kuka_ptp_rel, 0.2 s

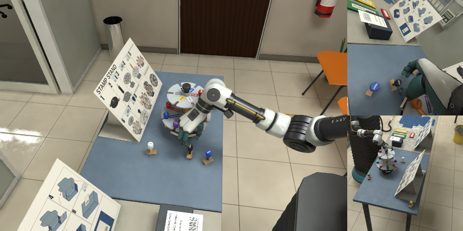R joints 19 25 89 55 -85 -51, 491 -299 105, 0 1 -100, 59 81 1, 35, tips 15 22 124, 24 71 125, 7 72 125, -10 40 66, -21 39 59. Torso joints 445. Base. Camera 303 319 888, 27 -65 -71, -93 -37 -1

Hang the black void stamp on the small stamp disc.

PTP_REL {A1 0.19, A2 -0.60, A3 -1.69, A4 -0.48, A5 0.85, A6 -1.27}
GRIP(34.8)
